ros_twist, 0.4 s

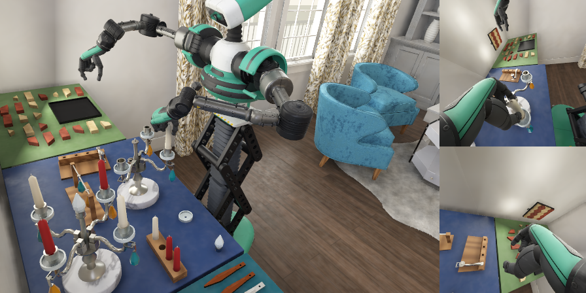R 498 -302 415, 2 5 -100, 83 -56 -1, 24, tips 15 20 124, 15 74 125, 6 44 74, -10 41 66, -22 40 59. L 369 122 340, -26 -19 -95, -49 87 -4, 16, tips 15 -25 124, 15 -68 126, 7 -44 68, -10 -41 59, -22 -41 54. Base. Camera 836 988 891, -54 -66 -52, -80 59 9

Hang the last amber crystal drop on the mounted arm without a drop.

right_twist: {linear: {x: 0.000, y: 0.000, z: 0.000}, angular: {x: 0.00, y: 0.00, z: 0.00}}
right_gripper: {position: 0.024}
right_thumb: {thumb_x: 0.000, thumb_y: 0.000, thumb_z: 0.000}
right_index: {index_x: 0.000, index_y: 0.000, index_z: 0.000}
right_middle: {middle_x: 0.000, middle_y: 0.000, middle_z: 0.000}
right_ring: {ring_x: 0.000, ring_y: 0.000, ring_z: 0.000}
right_little: {little_x: 0.000, little_y: 0.000, little_z: 0.000}
left_twist: {linear: {x: 0.008, y: 0.005, z: 0.025}, angular: {x: 0.00, y: 0.00, z: 0.00}}
left_gripper: {position: 0.017}
left_thumb: {thumb_x: 0.000, thumb_y: 0.000, thumb_z: 0.000}
left_index: {index_x: 0.000, index_y: 0.000, index_z: 0.000}
left_middle: {middle_x: -0.001, middle_y: -0.002, middle_z: 0.006}
left_ring: {ring_x: 0.000, ring_y: -0.001, ring_z: 0.011}
left_little: {little_x: 0.000, little_y: 0.002, little_z: 0.007}
cmd_vel: {linear: {x: 0.000, y: 0.000}, angular: {z: 0.000}}
